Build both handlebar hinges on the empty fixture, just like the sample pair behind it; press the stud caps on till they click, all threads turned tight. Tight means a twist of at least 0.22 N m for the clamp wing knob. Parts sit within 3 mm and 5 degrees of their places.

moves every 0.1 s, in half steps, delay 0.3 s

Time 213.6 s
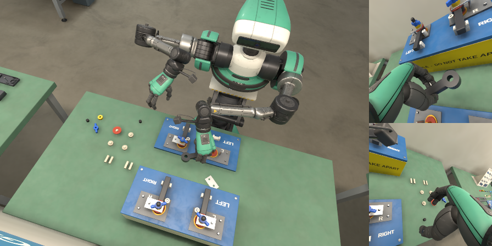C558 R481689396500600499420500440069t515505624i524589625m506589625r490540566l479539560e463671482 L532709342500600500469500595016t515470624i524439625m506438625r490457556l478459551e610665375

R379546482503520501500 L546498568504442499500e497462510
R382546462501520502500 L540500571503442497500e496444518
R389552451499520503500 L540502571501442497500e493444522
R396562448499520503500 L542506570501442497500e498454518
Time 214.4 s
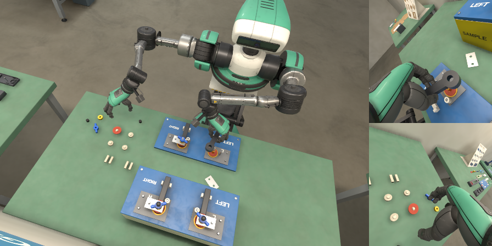C558 R435713390501600501406501465072t515503624i524590625m506590625r490540566l479539560e463675484 L552711367500600499409501541016t515470624i524439625m506438625r490457556l478459551e612651379

R493566492 L501510504
R499536498
R503516501
R502504499498500501500
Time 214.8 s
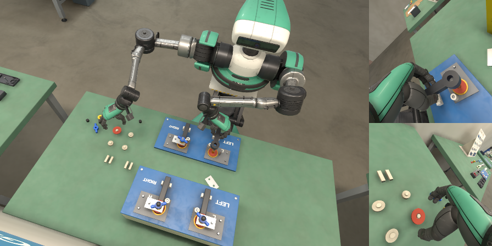C558 R429732386501600501403501475072t515503624i524590625m506590625r490540566l479539560e462675478 L555716371501600501404501528016t515470624i524439625m506438625r490457556l478459551e612653378

hold
hold
L504500501498498501500
L507502502496498499500
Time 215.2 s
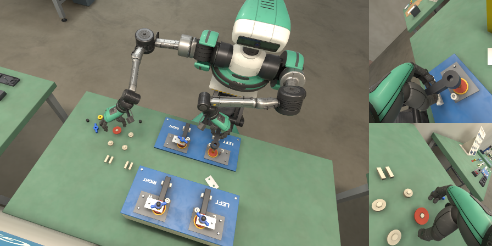C558 R429734387500600500403500475072t515503624i524590625m506590625r490540566l479539560e462675478 L555716372501600501404501528016t515470624i524439625m506438625r490457556l478459551e612653378

L507504502496500499500e499488504
L507506502496500499500e498474511
L505514502496498501500t504477492i498514495m499508497e500472513
L505524502498500505500e500476511
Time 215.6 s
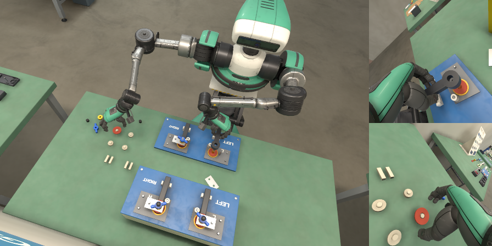C558 R429734387500600500403500475072t515503624i524590625m506590625r490540566l479539560e462675478 L556717372501600499404501528016t515470624i524439625m506438625r490457556l478459551e612652378

L504536501499500509500e501470515
L504544501500500511500e496468518
L503540501499500509500e493474517
L503530501498500507500e494482513
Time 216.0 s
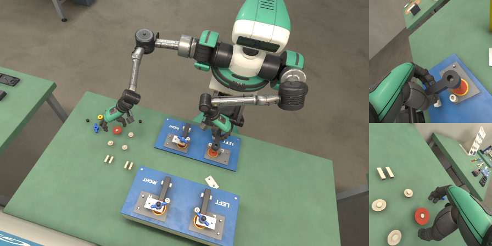C558 R429734387500600500403500475072t515503624i524590625m506590625r490540566l479539560e462675478 L557722372498600497404499527016t516470624i524439625m506438625r490457556l478459551e612647381

L503516501499500504500e498490507
hold
hold
hold
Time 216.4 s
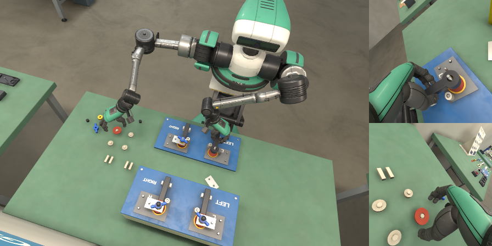C558 R429734387500600500403500475072t515503624i524590625m506590625r490540566l479539560e462675478 L557730372493600496404494527016t516470624i524439625m506438625r490457556l478459551e611643384

hold
L502498499502500499500
L503498497504500499500e507512489
Le508516487
L502502499
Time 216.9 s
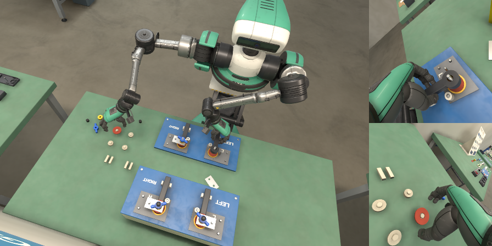C558 R429734387500600500403500475072t515503624i524590625m506590625r490540566l479539560e462676478 L557729372493600497404494527016t516470624i524439625m506438625r490457556l478459551e611643383

L501504502
hold
L498500501
hold
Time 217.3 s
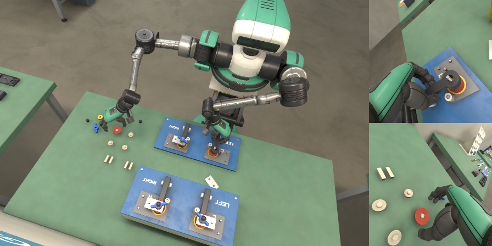C558 R429734386500600500403500475072t515503624i524590625m506590625r490540566l479539560e462675478 L558730371493600498404494527016t516470624i524439625m506438625r490457556l478459551e612645382

L498500501
L496500501499500496500e496514495
L496500501499500492500e488520496
L498502501500500489500e485518499
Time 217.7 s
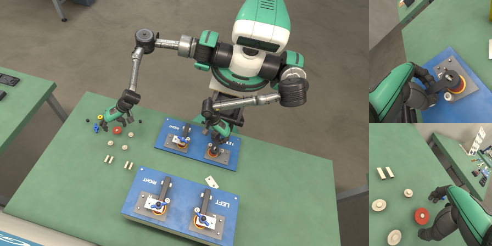C558 R429734387500600500403500475072t515503624i524590625m506590625r490540566l479539560e462675478 L557730371493600498404494527016t516470624i524439625m506438625r490457556l478459551e611645382

L500502500501500491500e485516499
L500502500500500494500e490520495
L500504500499500496500e494516496
L502508499499500498500e499512496
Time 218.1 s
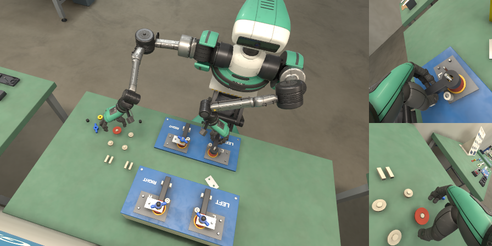C558 R429734387500600500403500475072t515503624i524590625m506590625r490540566l479539560e462675478 L557731372499600498404500527016t516470624i524439625m506438625r490457556l478459551e609649381

L500506500
L501508502
L501506502
L503508501
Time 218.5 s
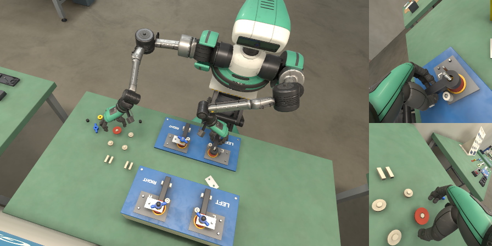C558 R429734387500600500403500475072t515503624i524590625m506590625r490540566l479539560e462676478 L557732371502600498404502527016t516470624i524439625m506438625r490457556l478459551e608652380

L502508499e493496505
L500506500t503477491i497515494m500507497e495496504
L500502500
hold
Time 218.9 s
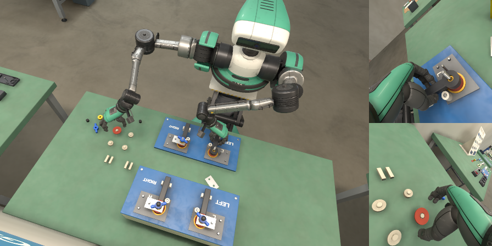C558 R429734387500600500403500475072t515503624i524590625m506590625r490540566l479539560e462676478 L557734372502600498404502527016t516470624i524439625m506438625r490457556l478459551e608652380

hold
hold
R502512499t500504500i500496500m500497500 Lt502482495i498511496m500505498
R504528501t500507500i500493500m500495500 Lt501494499i499504499m500502500
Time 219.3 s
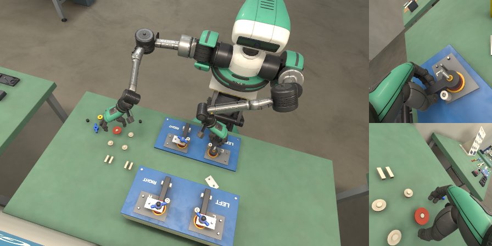C558 R429734387500600500403500475072t515503624i524590625m506590625r490540566l479539560e462675478 L557735371502600498404502527016t516470624i524439625m506438625r490457556l478459551e607652381

R504534501m500495500 L500494500t500501500i500499500m500499500
R504528499t500506500i500494500m500495500 L500490500t500501500i500499500m500499500
R502516499t500505500i500494500m500495500 L501476502t500501500i500498500m500498500
Rt500504500i500495500m500495500 L508462499500504500500t500502500i500498500m500498500e520496491
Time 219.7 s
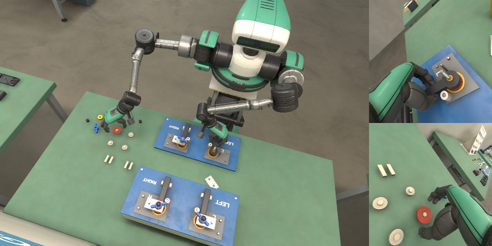C558 R430739387500600500403500475061t515509624i524584625m506586625r490540566l479539560e462676477 L557735371502600498404502527019t515472624i523438626m506437626r490457556l478459551e607652381

Rt500504500i500495500m500495500 L534450481500524500500t500505500i500494500m500494500r500501501l500501501e552476485
Rt500504500i500495500m500495500 L567446463500546500500t500504500i500494500m500494500r500501502e591450486
Rt500504500i500496500m500495500 L596450448500562500500r500502506l500501504e622440490
Rt500504500i500496500m500495500 L611460441500568500500r500501504e647454494
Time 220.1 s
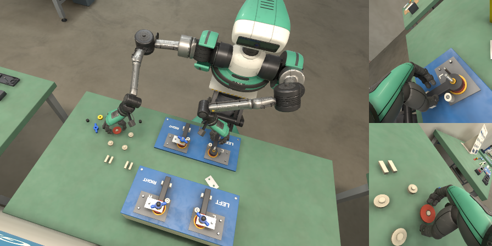C558 R430741386500600500403500475049t515514624i524577625m506580625r490540566l479539560e462676477 L560728370502600498406502533025t515475624i524434626m506434626r490457556l478459551e613650379

Rt500504500i500496500m500495500 L615468435500568500500l501501506e663466505
Rt500504500i500496500m500495500 L615472435500568500500r501502503e675496514
Rt500499500i500501500m500498500 L616472437500568500500r501502504l501501504e682512532
Rt500504500i499499500r500500499l500500499 L617474436499568498500r500501503e682530551
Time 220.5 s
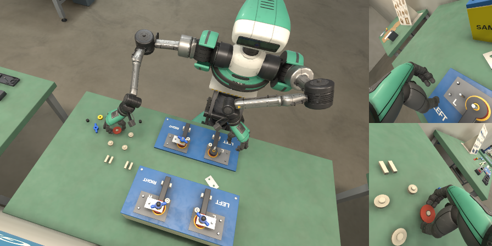C558 R430741386500600500403500475040t515518624i524572625m506573625r490540566l479539560e462676477 L581719358500600498431501572032t515477624i524430626m506430626r490459561l478460556e642639378

Rt501509499i499497500m500498499r500500497l500500498 L617472436499568498500e676550570
Rt501511498i499495499m500497498l501500497 L616472437499568498500r500499501e663582581
Rm500496498r500500497 L614474438499566498500r500499501e641608585
Rt500510499i500494499m500494499r500500497l501501497 L611476441497564499500r500499501e604606582
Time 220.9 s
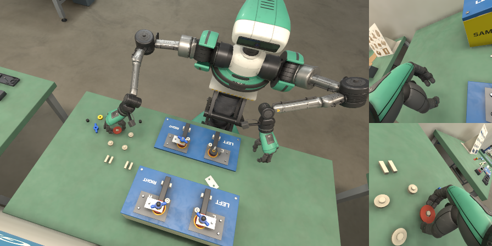C558 R430741386500600500403500475039t515518625i524572625m506572625r490540565l479539559e462675477 L605713344499600500474500597032t515477624i524430626m506430626r490461565l479461560e680645387

Rt500510499r500500497 L592480450497552499500e566576565
Rr500500497l500500498 L568486465497538499500e535544543
Rt501512498r500500497l500500498 L536492481499522498500
Ri499494499m500494498l500500498 L512494493
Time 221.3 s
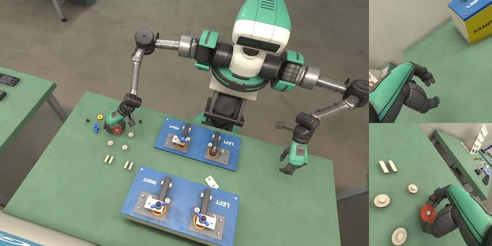C558 R430741386500600500403500475037t515519624i524571625m506572625r490540561l479540555e462676477 L626708332499600500518500598032t515477624i524430626m506430626r490460566l479461560e703665403

Rr500501498l500501498
Rr500501498
R500496500l500501499
R500484500
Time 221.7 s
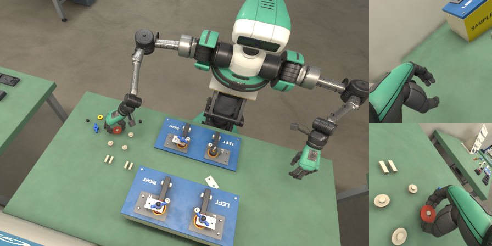C558 R430741386500600500403500475037t515519624i524571625m506572625r490540558l479540552e462675477 L631707329500600500528500596032t515477624i524430626m506430626r490460566l479461560e705667406

R504464501r499501499l500501499
R518440498500498500500
R538424493500496500500
R569430486501494502500r500502499
R596448478502494499500
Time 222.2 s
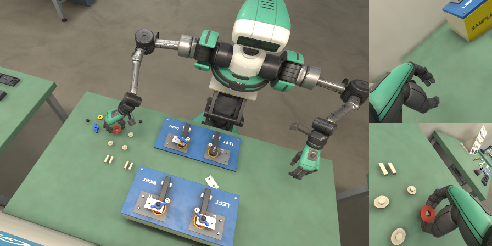C558 R431736386500600500403500475037t515519624i524571625m506572625r490541557l478541551e462675478 L631707329500600500528500596032t515477624i524430626m506430626r490460566l479461560e705667405

R612468475502494499500
R618480474502494499500
R620488474500492500500e503472450 Le498500501
R620490474500492500500e507466442
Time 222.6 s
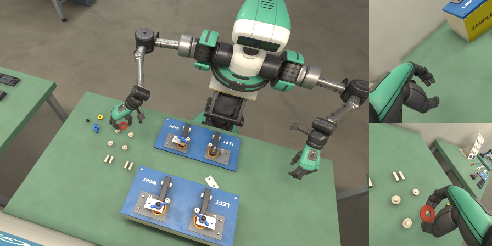C558 R446723383500600500404500471037t515519624i524571625m506572625r490543556l478542551e462673475 L631707329500600500528500596032t515477624i524430626m506430626r490460566l479461560e705667405

R618488474500494500500
R619490476502494499500
R620490474501492497500
R620490474501492497500
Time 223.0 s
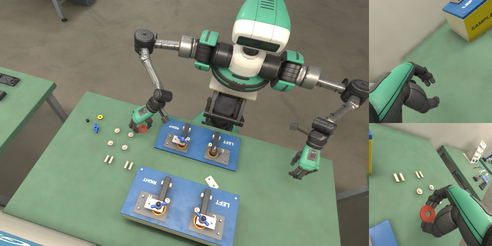C558 R471720377499600500406499467037t515519624i524571625m506572625r490543556l478542551e463667463 L631707329500600500528500596032t515477624i524430626m506430626r490460566l479461560e705668405

R618490474502494499500e535462415
R618488474502494499500
R618488474499492498500
R618490474499492498500
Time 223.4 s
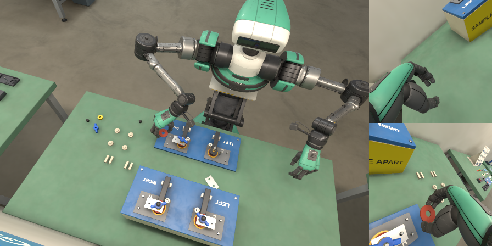C558 R496718371499600500408500462037t515519624i524571625m506572625r490543556l478542551e468660445 L631707329500600500528500596032t515477624i524430626m506430626r490460566l479461560e705667405

R618488474500494500500
R618488474500494500500e578476421
R619494476501492497500e586464433
R615498476499492498500e589470440
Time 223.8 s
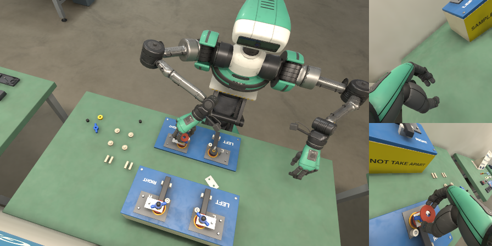C558 R521716365499600500409500458037t515519624i524571625m506572625r490543556l478542551e481655427 L631707329500600500527500596032t515477624i524430626m506430626r490460566l479461560e705667405

R594510479500494500500
R571524485500496500500
R538526493
R512520498499498498500
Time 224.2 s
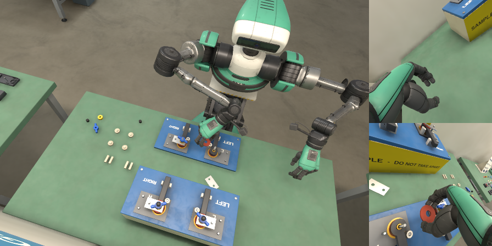C558 R545715360499600501412500453037t515519624i524571625m506572625r490543556l478542551e498650413 L631707329500600500528500596032t515477624i524430626m506430626r490460566l479461560e705667405

hold
hold
hold
R500500500
